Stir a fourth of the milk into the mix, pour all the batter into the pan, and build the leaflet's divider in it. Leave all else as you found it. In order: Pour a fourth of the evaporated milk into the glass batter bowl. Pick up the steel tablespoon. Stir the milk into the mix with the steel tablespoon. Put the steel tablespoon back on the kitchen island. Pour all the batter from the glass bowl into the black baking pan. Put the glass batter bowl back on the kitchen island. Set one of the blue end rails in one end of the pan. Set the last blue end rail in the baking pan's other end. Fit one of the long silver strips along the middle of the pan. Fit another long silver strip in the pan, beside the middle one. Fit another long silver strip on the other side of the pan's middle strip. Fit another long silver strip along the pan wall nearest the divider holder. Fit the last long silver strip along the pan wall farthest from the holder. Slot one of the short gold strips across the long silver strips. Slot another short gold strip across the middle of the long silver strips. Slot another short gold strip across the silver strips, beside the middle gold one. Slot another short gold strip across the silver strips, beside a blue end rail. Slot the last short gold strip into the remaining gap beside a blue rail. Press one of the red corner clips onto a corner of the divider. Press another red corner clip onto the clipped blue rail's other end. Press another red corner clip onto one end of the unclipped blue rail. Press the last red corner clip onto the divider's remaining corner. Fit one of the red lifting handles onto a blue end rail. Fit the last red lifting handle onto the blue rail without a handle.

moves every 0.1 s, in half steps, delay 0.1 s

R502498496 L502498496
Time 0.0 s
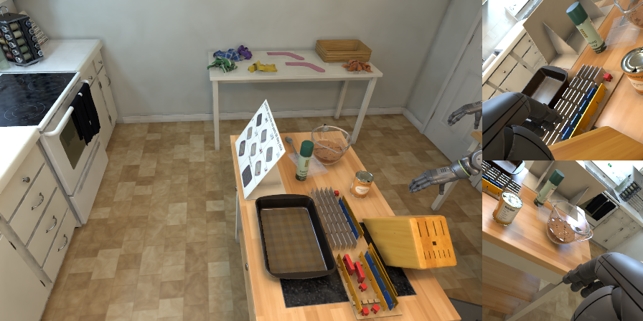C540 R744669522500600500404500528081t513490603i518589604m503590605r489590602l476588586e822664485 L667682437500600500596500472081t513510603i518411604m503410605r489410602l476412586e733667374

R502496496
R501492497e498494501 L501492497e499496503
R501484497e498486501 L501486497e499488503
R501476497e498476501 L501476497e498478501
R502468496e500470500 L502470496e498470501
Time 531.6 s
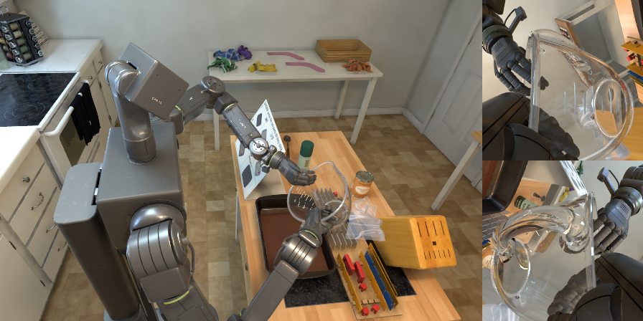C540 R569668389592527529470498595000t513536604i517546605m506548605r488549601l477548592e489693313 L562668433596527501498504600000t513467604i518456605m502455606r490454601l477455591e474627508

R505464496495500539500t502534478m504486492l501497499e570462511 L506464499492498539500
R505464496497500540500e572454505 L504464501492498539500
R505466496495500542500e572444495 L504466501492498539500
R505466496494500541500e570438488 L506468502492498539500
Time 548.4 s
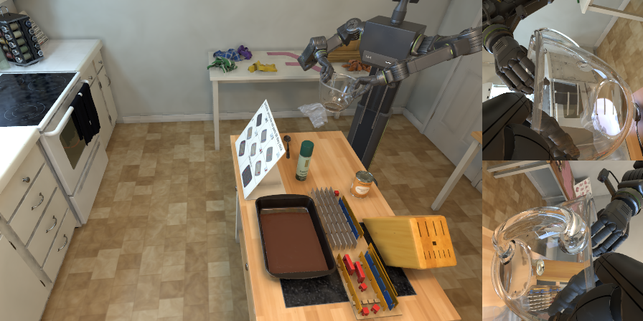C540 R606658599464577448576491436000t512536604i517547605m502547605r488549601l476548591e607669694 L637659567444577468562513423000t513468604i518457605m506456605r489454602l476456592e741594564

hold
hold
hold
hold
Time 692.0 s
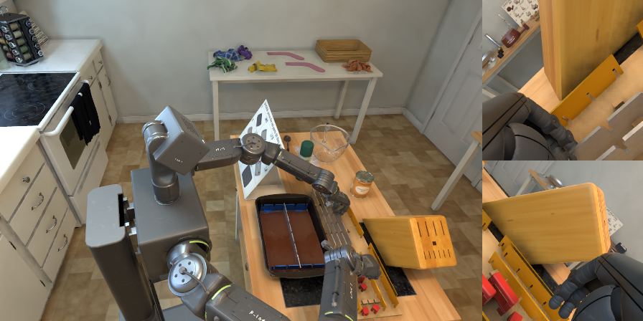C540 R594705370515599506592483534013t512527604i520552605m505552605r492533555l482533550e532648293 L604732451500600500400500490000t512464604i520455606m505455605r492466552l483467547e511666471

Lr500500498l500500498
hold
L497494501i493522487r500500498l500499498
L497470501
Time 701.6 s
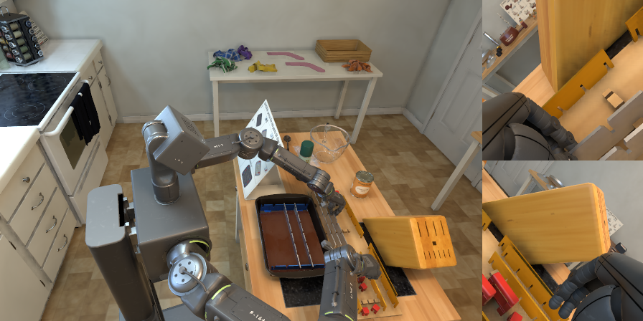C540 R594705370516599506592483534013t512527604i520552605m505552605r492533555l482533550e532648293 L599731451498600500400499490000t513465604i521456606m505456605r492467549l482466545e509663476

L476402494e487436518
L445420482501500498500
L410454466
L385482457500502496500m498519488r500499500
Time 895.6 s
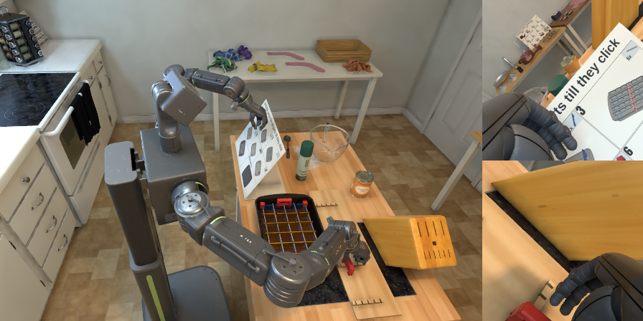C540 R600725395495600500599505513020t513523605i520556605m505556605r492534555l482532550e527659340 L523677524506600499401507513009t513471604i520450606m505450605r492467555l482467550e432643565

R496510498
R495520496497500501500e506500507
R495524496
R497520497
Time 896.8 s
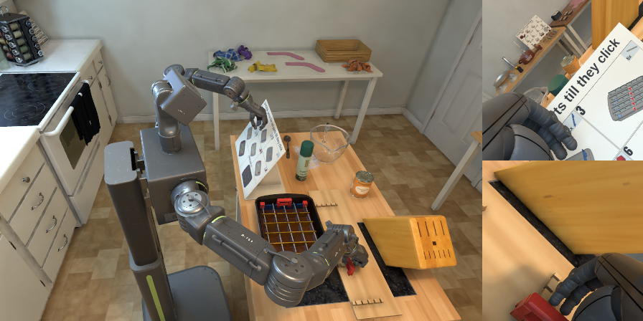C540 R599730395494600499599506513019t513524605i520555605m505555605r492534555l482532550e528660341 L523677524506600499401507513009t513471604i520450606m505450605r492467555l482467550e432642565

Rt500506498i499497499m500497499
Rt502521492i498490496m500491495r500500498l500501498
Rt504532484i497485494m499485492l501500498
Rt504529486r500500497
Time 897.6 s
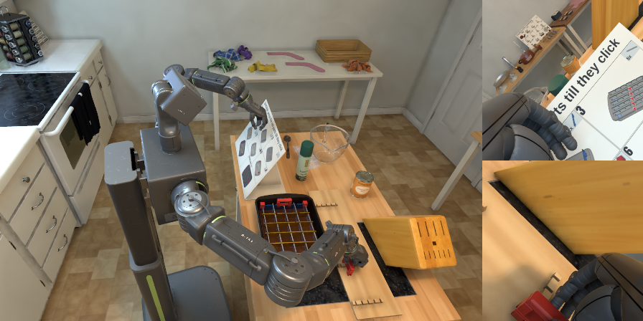C540 R599730395494600499599506513008t513530604i518551605m504550605r492534552l483533547e528660341 L523677524506600499401507513009t513471604i520450606m505450605r492467555l482467550e432642565

Rt502521491i500487495m500490495r500500498
Rt501518493i499489496m500491496r500500498l500500498
R497482501t501516494i498492497m500492496r500500498
R496456500t501515494i499492497r500501498l500501498
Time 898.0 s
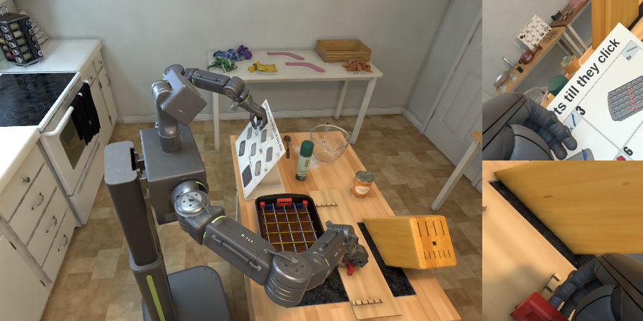C540 R599730395494600499599506513009t513529604i520551605m505551605r492534550l482533545e528660341 L523677524506600499401507513009t513471604i520450606m505450605r492467555l482467550e432642565

R494428499501496498500t501514495m499493497
R487408499502490501500t500513495i499493497
R477418498502480501500t501516494i499492497r499501499l500501499
R466448498500468500500t501518493i498491497m499491496
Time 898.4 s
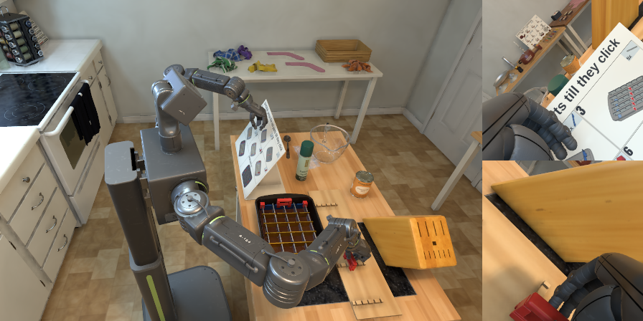C540 R599720395495600499599505515009t513529604i520550605m505551605r492534548l482534543e526657339 L523677524506600499401507513009t513471604i520450606m505450605r492467555l482467550e432642565

R457476498501458498500t502521491i498490496m499490495
R452494499502454501500t502523490i498489496m499489494r500501499l500501500
R453498497502454501500
R453498497502454501500t503524490i498487496m500488495
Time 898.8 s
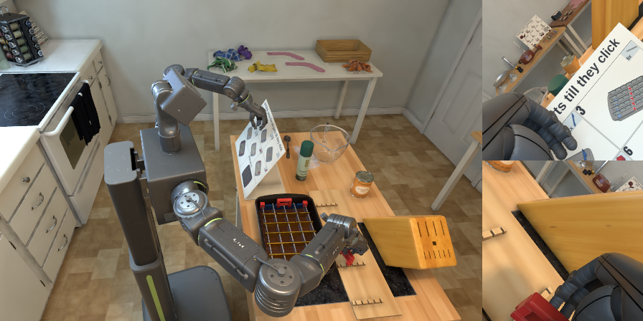C540 R592713395495600498593505536009t512529604i519551605m504550605r491535547l482535543e520657333 L523677524506600499401507513009t513471604i520450606m505450605r492467555l482467550e432642565

R452498499503452499500t503524489i498487495
R451500498503452499500
R451500498502452501500t502522491i499488496m500489495
R451500498502454501500t502519492i499491496m500490495
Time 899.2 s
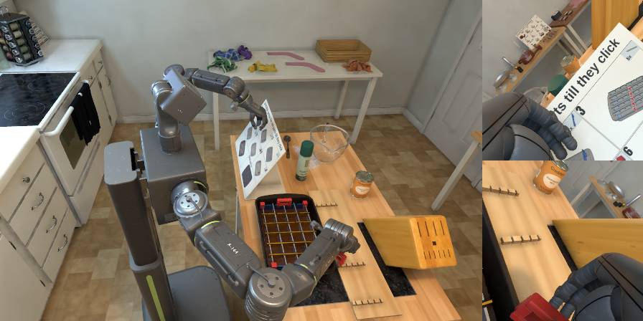C540 R584713394497600498579504561008t512529604i520550605m504550605r491536547l482535543e515658329 L523677524506600499401507513009t513471604i520450606m505450605r492467555l482467550e432642565

R452500499502454501500t502517494i499491497m500491496
R452500499502454501500t501514495i498493497m500493497
R452498499500454500500t501513496
R451498498500452500500t501512496i499494498m500494497
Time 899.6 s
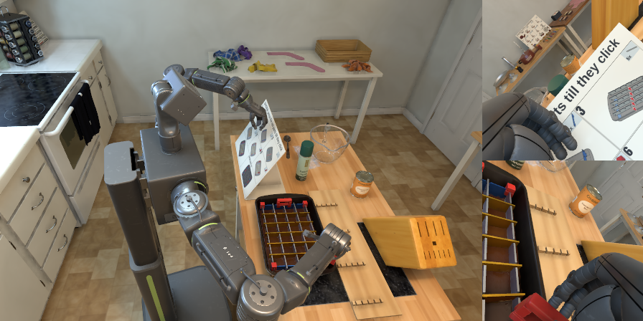C540 R577713394497600498560503580009t512529604i520550605m505550605r491536547l482535543e510659326 L523677524506600499401507513009t513471604i520450606m505450605r492467555l482467550e433642565

R451498498502452501500
R451500498502452501500t502515495i499493498m500493497
R452500499502454501500t502516494
R452500499502454501500t502517493i498492497m500492496
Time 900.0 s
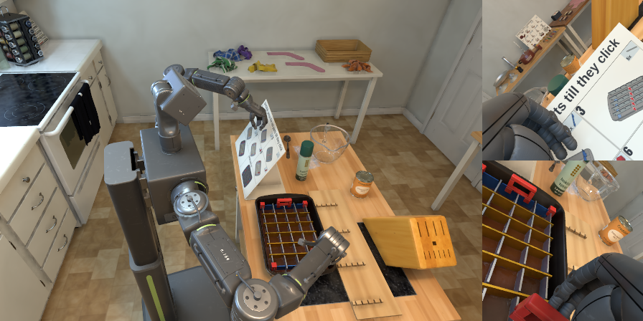C540 R568713394498600497534503594009t512528604i520550605m505551605r491536547l482535543e507660324 L523677524506600499401507513009t513471604i520450606m505450605r492467555l482467550e433642565

R452500499502454501500t502517494
R452498499500454500500
R455508498500456500500t502518493i499491497m499491496
R461522498500462500500t502519493i499490497
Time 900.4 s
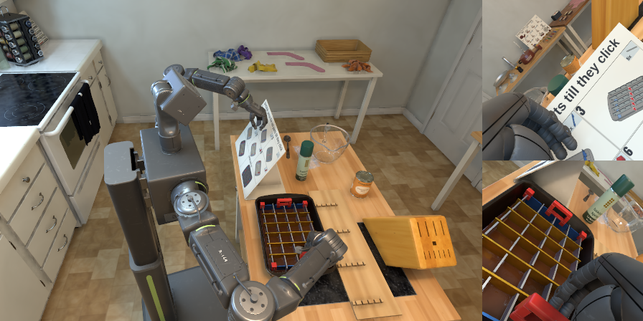C540 R561713393499600498508502600009t512529604i520550605m506551605r491536547l482535543e506661323 L523677524506600499401507513009t513471604i520450606m505450605r492467555l482467550e433642565

R472536499502472501500
R483540499
R492530499t502518493i498491496
R496516500t502516494i498492497
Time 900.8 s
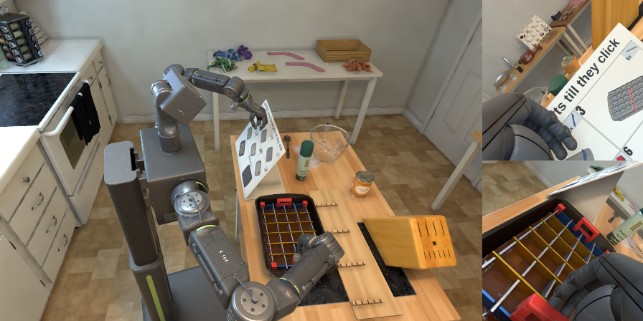C540 R555718393500600498489501599009t512529604i520550605m505551605r491536547l482535543e506661323 L523677524506600499401507513009t513471604i520450606m505450605r492467555l482467550e433642565

Rt502515495i498493497m500492497
hold
R498500499t502516494i499492497
hold
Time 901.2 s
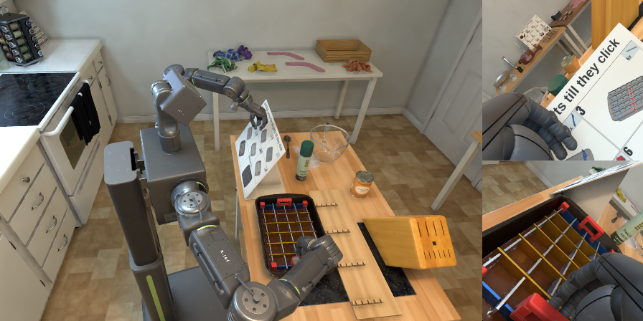C540 R555721393500600499489501599009t512529604i519550605m505550605r491536547l482535543e506662323 L523677524506600499401507513009t513471604i520450606m505450605r492467555l482467550e433642565

hold
R500500500500504500500
R500500500501506498500
R500502500501510498500
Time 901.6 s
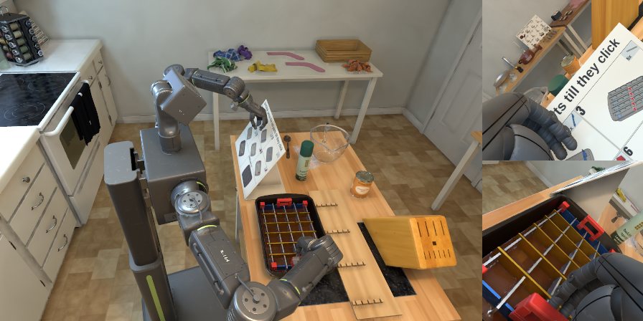C540 R555721393499600499489501599009t512529604i520550605m505551605r491536547l482535543e506662323 L523677524506600499401507513009t513471604i520450606m505450605r492467555l482467550e433642565

R500504500501510498500
R498506499
R498506499
R498508499
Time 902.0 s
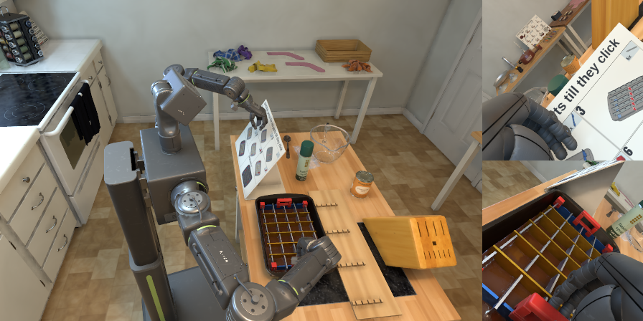C540 R556722393500600499494501600009t512529604i520550605m505551605r491536547l482535543e505662323 L523677524506600499401507513009t513471604i520450606m505450605r492467555l482467550e433642565

R498508499
hold
hold
hold
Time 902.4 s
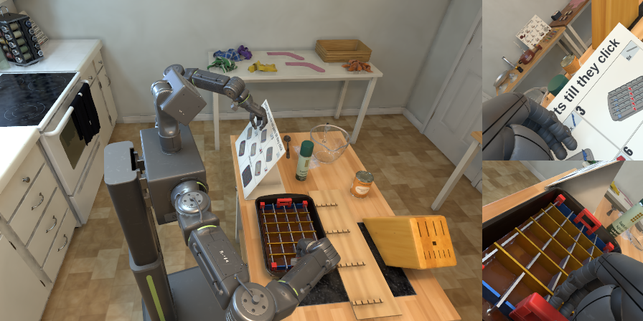C540 R556723393500600499495501600009t512529604i520550605m505551605r491536547l482535543e505662323 L523677524506600499401507513009t513471604i520450606m505450605r492467555l482467550e433642565

R498500499
R498504499
R498508499
R498514499
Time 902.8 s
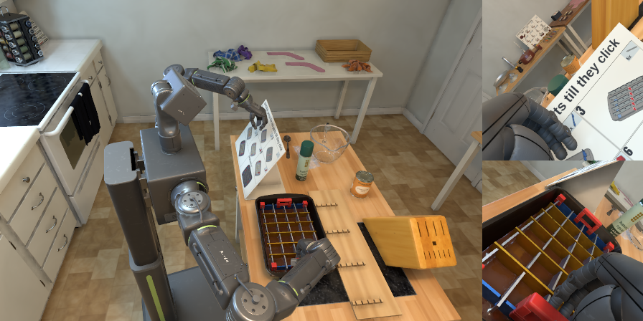C540 R556723393500600499495501600009t512529604i520550605m505551605r491536547l482535543e505662323 L523677524506600499401507513009t513471604i520450606m505450605r492467555l482467550e433642565

R498516499
R498518499
R498520499
R498520499t502519493i499492497m499491496
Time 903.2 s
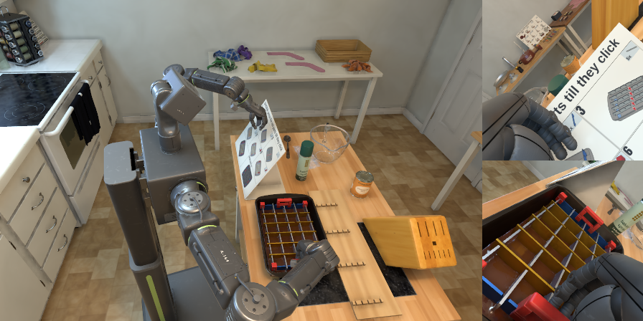C540 R556725393501600499495501600009t512529604i520550605m505550605r491536547l482535543e506662323 L523677524507600499401507513009t513471604i520450606m505450605r492467555l482467550e433642565

Rt503523491i498490497m499490496
Rt503526489i498489496m499489495
Rt504527488i498488496
hold
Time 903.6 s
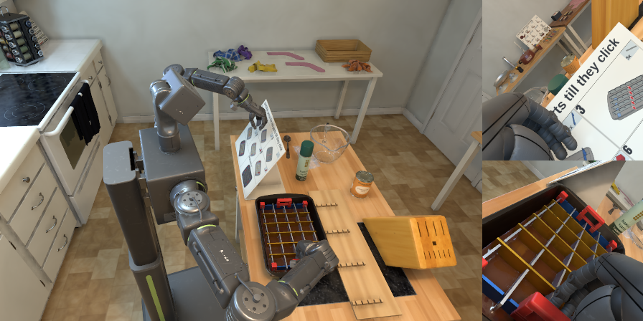C540 R556726393501600499495501600008t512528604i520549605m504549604r491536547l482535543e506663323 L523677524507600499401507513009t513471604i520450606m505450605r492467555l482467550e433642565

Rt504526488
R499510497t503525490i497490496
R498502499t503523490m500491496
R496494498500500500500t503522491i498491496
